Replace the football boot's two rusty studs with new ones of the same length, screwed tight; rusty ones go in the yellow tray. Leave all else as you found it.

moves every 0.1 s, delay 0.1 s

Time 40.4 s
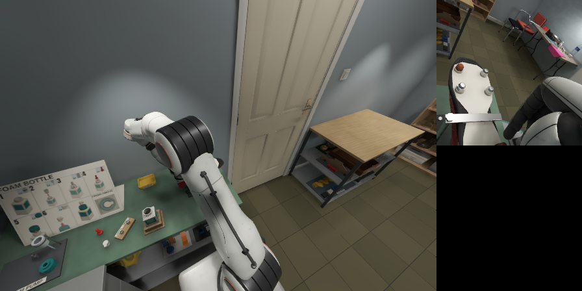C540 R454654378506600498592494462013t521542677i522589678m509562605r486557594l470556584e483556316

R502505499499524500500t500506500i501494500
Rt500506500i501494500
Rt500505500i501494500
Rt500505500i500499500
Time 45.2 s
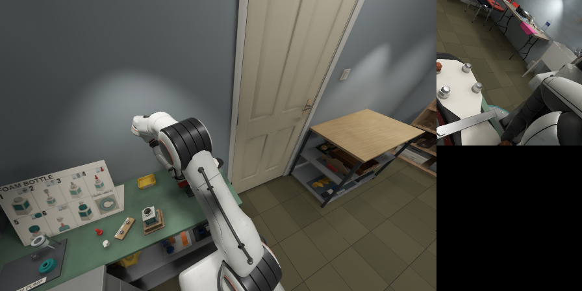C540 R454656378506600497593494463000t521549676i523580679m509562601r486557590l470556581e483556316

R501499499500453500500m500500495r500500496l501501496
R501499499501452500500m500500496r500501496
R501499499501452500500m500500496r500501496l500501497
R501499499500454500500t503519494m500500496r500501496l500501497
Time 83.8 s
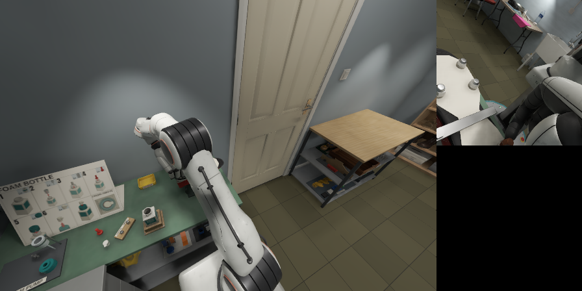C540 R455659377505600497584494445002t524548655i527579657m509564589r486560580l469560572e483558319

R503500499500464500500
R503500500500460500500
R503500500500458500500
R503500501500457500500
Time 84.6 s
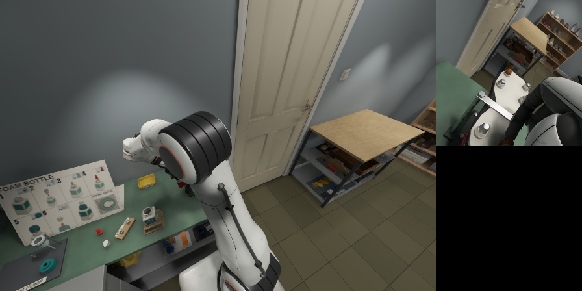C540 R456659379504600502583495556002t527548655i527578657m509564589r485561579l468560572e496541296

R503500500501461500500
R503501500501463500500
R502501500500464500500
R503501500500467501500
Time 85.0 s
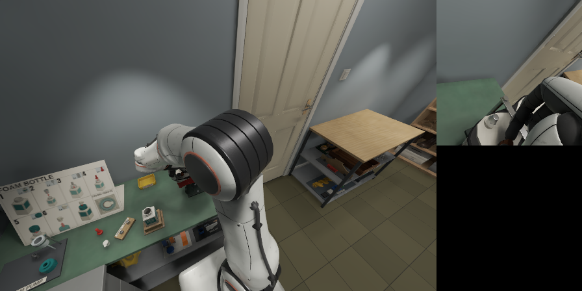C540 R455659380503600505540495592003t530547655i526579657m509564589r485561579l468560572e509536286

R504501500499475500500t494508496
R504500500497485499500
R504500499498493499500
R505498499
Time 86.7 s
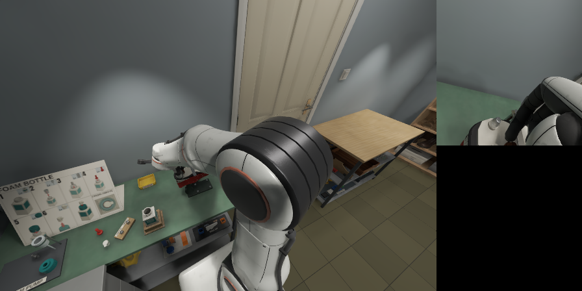C540 R455653380500600504508496600002t522547655i526578657m509564589r485561579l468560572e516535280

R469498511504505507500t502507497
R460502513505507509500t502508496i502493496
R453508516506508510500
R449511517507509511500
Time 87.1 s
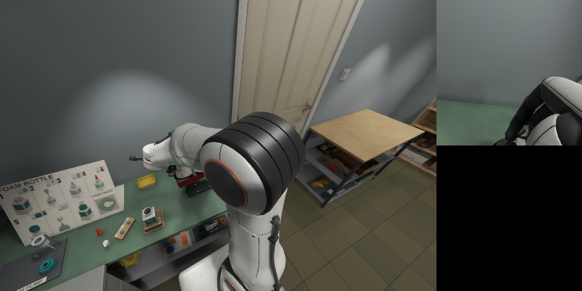C540 R440653385490599511518491598002t523547655i527578657m509564589r485561579l468560572e506537288

R449517518506510511500
R450523517505510510500
R452529517504510508500
R455533517503510507500
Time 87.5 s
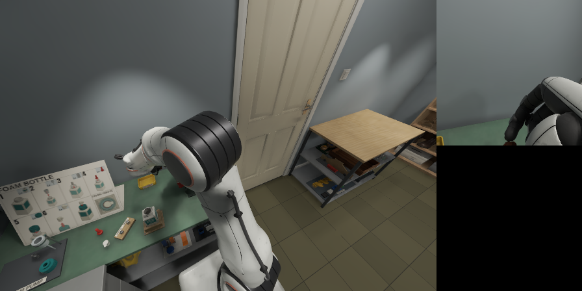C540 R417662393479596520534488593002t523548655i527578657m509564589r485561579l468560572e487545299

R458538516502509505500
R462541515501509504500
R466540513501509503500
R472535511501508502500
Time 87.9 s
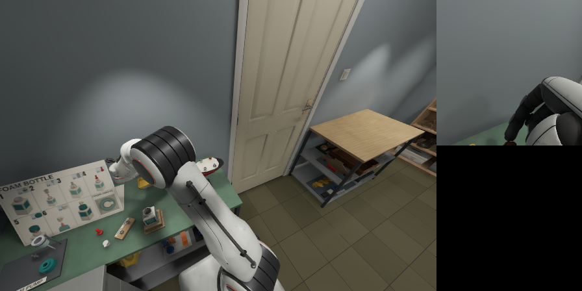C540 R399679400477594525548489587002t523548655i527578657m509564589r485561579l468560572e468562309

R479528508501505502500
R487521506500503502500
R495511503t502508496
hold
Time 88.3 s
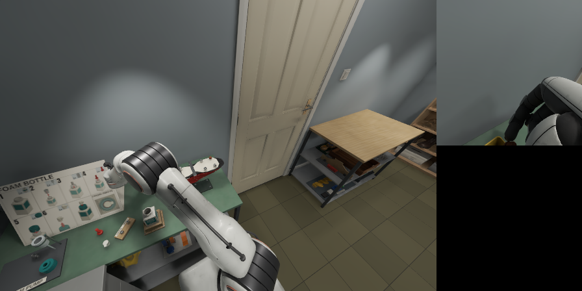C540 R390691404477594527554490583002t523548655i527578657m509564589r485561579l468560572e461573313

hold
hold
hold
hold
R502498500
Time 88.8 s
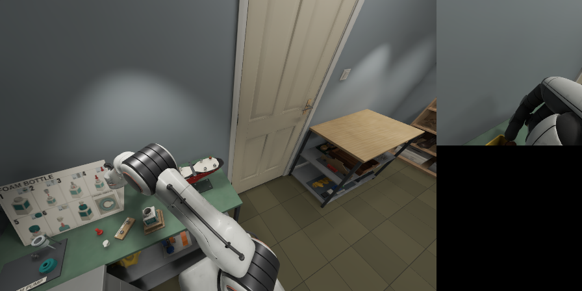C540 R390691404476593527554490583002t523548655i527578657m509564589r485561579l468560572e461572313

hold
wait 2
R499507501t503509497i500493497
R498516502
R499522502
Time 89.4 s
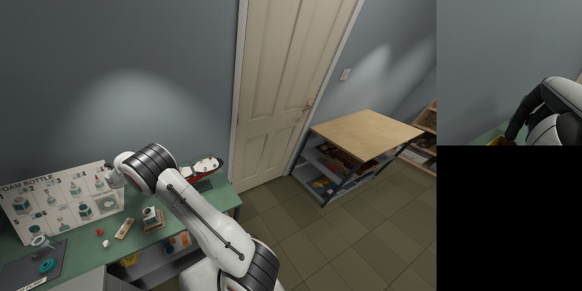C540 R390693404477594527554490583002t524548655i526578657m509564589r485561579l468560572e459575314

R499522501
R501519500
R501513500t500506497i501494497
R501505500t500502499i500498499
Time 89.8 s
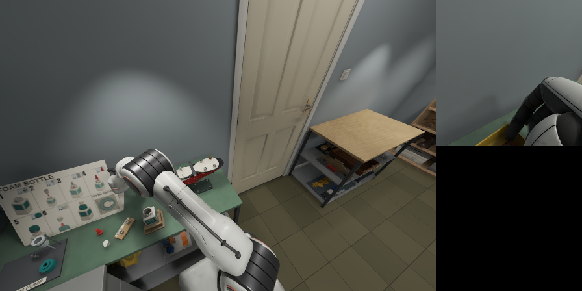C540 R389702405477594527554490583002t525548655i526578658m509564589r485561579l468560572e457580315

Rt500499500i500501500
Rt500498500i500502500
Rt500497500i500503500
Rt500495500i499508500m500499505r500499502l500499502
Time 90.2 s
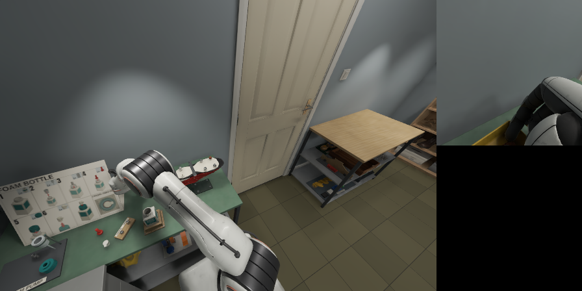C540 R389703405476593527554490583004t525547655i526580658m509564589r485561579l468560572e457580315

Rt500498500i499507499m500498510r500497509l501497507
Rt499501500i499504499m500497511r500498506l501498505
Rm499500509r501496506l501498507
Rm499500503r501497505l500500504
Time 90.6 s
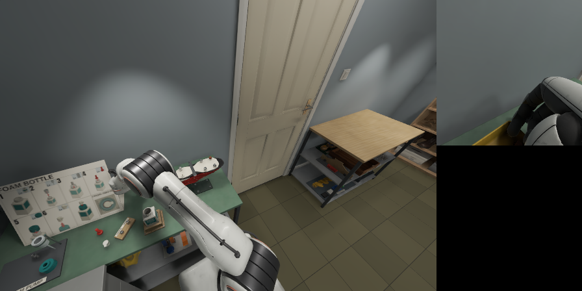C540 R389703405476593527554490583008t525545655i525587657m509561600r485558586l469557578e457580315

Rm500500503
Rm500500503r500500503l501500502
hold
R501497499m500501502r500501502
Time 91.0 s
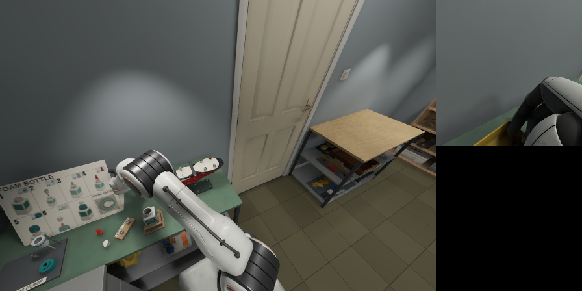C540 R389703405476593527554490583007t524546655i525587657m509561604r486556592l470557583e457580315

R501486496501498499500l500499501
R500475490501495499500t500501500r499501502l500499501
R497476473502488497500l500499501
R495487455503481494500t500499500i500501500
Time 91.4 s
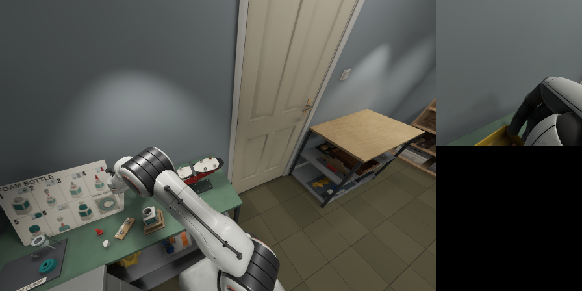C540 R388696399476594526546487588007t524546655i525587657m509562605r486557594l469556584e459573311

R494496443504474490500
R495500439503469487500t500497500i500502500
R497501438502466485500t500497500i499503500
R497500438500464484500
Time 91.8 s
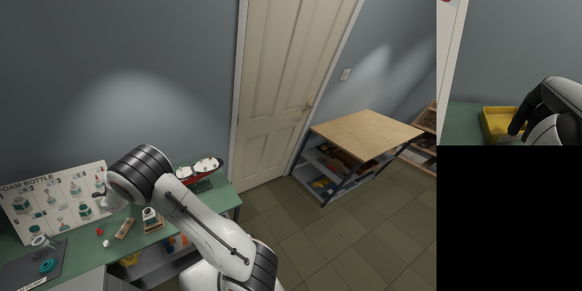C540 R386695374483596522501477597011t524543655i525589657m509562605r486557594l469555584e463563300

R497498438499463483500
R498497440497464484500
R499497447496467486500
R499497455495472488500
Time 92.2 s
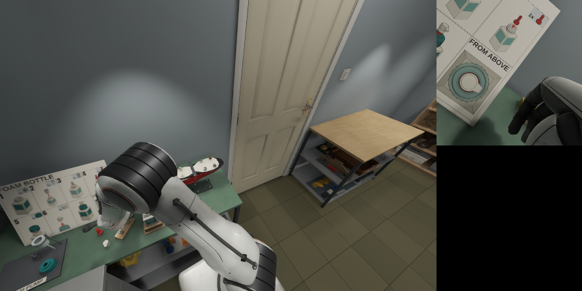C540 R386695349497599516448485584013t524542655i524591657m509562605r486557594l469555584e469554293

R499497465495478491500
R498497475496484495500
R499498487497491498500
R501499496498497499500
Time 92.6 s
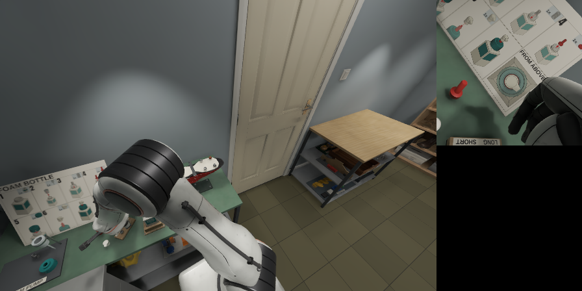C540 R385694337503599512428494569013t524542655i524591657m509562605r486557594l469555584e473551290

hold
hold
hold
hold
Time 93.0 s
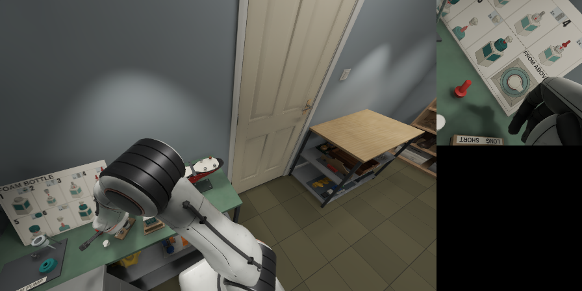C540 R385694337503599511427495569013t524542655i524591657m509562605r486557594l469555584e473551290

R501507501503500498500
R501515502505501495500
R501519503505501495500
R501518503504500497500
R502515503503500498500
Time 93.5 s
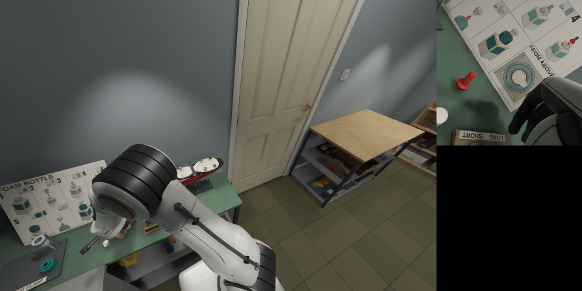C540 R386701338510598517428495569013t524542655i524591657m509562605r486557594l469555584e466556291

R502510502
R502504501
R502501500
hold
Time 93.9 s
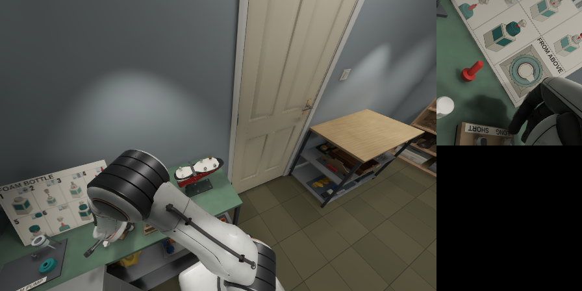C540 R386705339511598519428495569013t524542655i524591657m509562605r486557594l469555584e464558291

hold
Rt500505500i500497500
Rt500507500i501494500
hold
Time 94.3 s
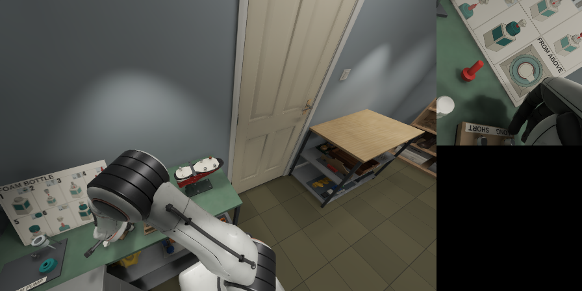C540 R386705339511598519428495569007t524547655i525588657m509562605r486557594l469555584e464558291

Ri501494499
Rt500497500i500494500
Ri500495500
Ri500495500
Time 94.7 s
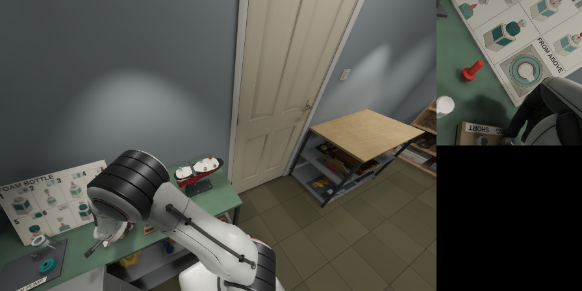C540 R386705339511598519428495569004t524546655i526581657m509562605r486557594l469555584e464558291

Ri501494500
Ri501494500
Rt500504499i500499499
Rt501507498i501497497m500500498r500501497l501500498
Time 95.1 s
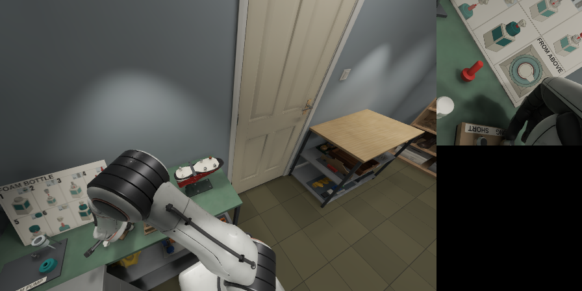C540 R386705339511598519428495569003t524545655i526577658m509562605r486557594l469555584e464558291

Rt501510497i501495496m500499495r500500496l501501496
Rt501509497i501493496r500500496
Rt501509497i501492496m500500495r500500496l501501496
Rm500500495r500500496l501501497
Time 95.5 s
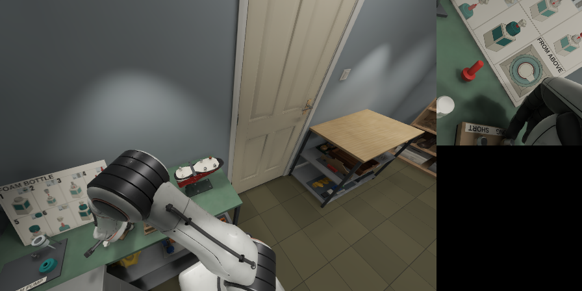C540 R386705339511598519428495569001t524548655i526578657m509561600r486557589l470556580e464558291

Rr500501496l501501497
Rm500500496r500501496l500501497
Rm500500496r500501496l500501497
hold
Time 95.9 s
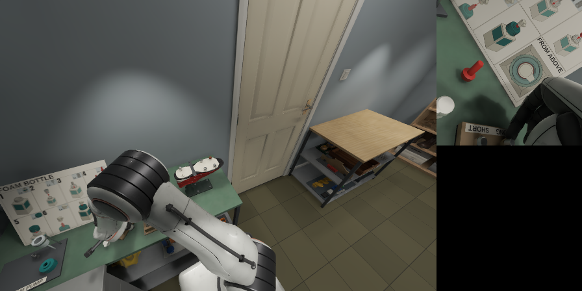C540 R386705339511598519428495569001t524548655i526578657m509561594r486558584l469558576e464558291

Rm500501496r500501497l500501497
hold
Rm500502498r500502498l500501498
hold
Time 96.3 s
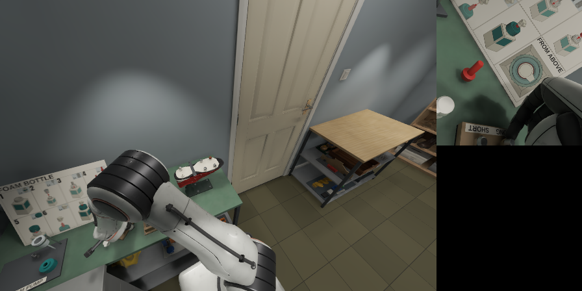C540 R386705339511598519428495569002t524548655i526578657m510563590r486559581l469559573e464558291

R501497500m500501499r499502498
R501488500
R503478500500502500500
R506469502500505501500
R510466505500508501500
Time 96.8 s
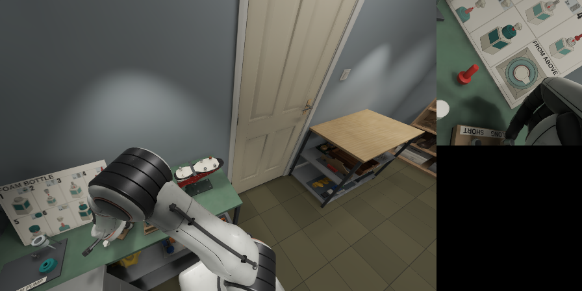C540 R387699339511598518429495570002t524548655i526578657m510564589r485560579l469560572e469554290

R516461509500512500500
R522459513500516500500
R529458517501518501500
R536458521501520501500
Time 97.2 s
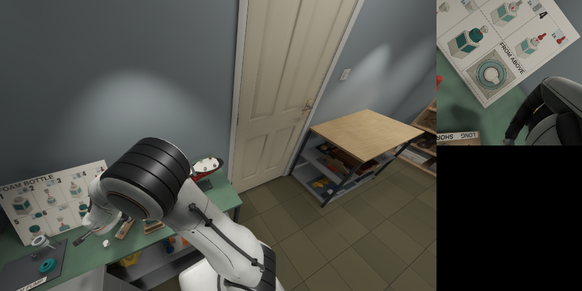C540 R394682343512598516444493583002t524548655i526578657m510564589r485560579l469560572e481546287

R542463524500520500500
R546467527500519500500
R548472529500517500500
R550475530499515500500
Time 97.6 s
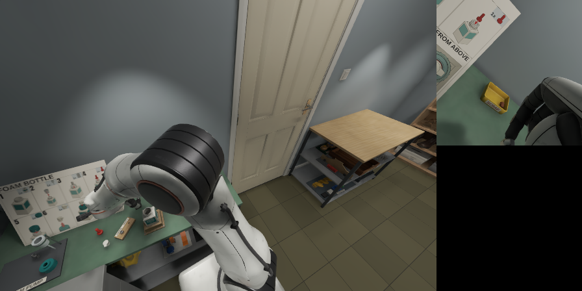C540 R412667354514598513469492595002t524548655i526578657m510564589r485560579l469560572e494540286

R551478531499514500500
R551481531499513500500
R552483532500513500500
R551484531500513500500
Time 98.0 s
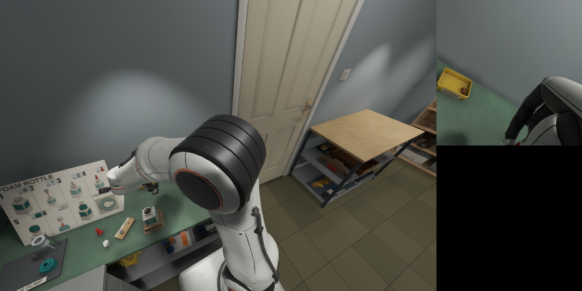C540 R433658367514599508489494599002t524548655i526578657m510564589r485560579l469560572e506536285

R545487527500511500500
R538491522500509499500
R530497517500507499500
R521501513500505499500
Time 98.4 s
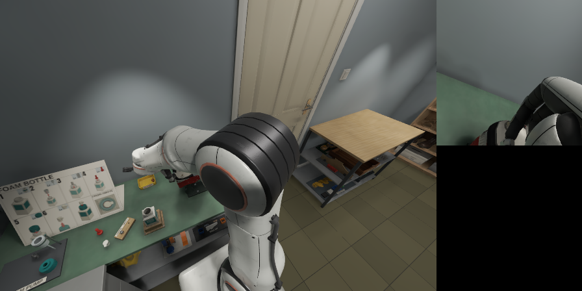C540 R451654377514599504504495600002t524548655i526578657m510564589r485560579l469560572e511535284

R512502507
hold
Rt501506497i501494497r500501499
Rt501504498i501496498r500501500
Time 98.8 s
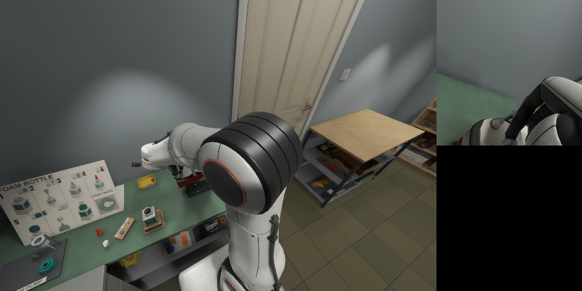C540 R455654380515599504507495600002t524548655i526578657m510564589r485560579l469560572e511536284

Rm500500502r500500501l501499501
Rt500504498r500499502l501499502
Rm500500502
R500500500
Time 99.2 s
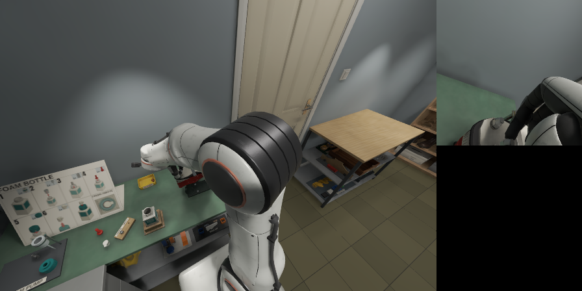C540 R455654380515599504507495600002t524548655i526578657m510564591r486560581l469559573e511536284

hold
hold
hold
R501502497m500499501r500500501l501500501
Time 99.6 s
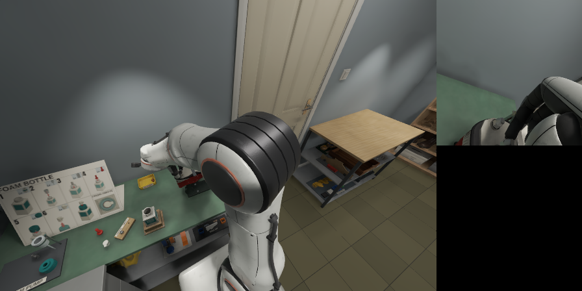C540 R454654380515599504507495600002t524548655i526578657m509564591r486560581l469559574e511536284

R500504496
R500505497
R502505499
R503505501
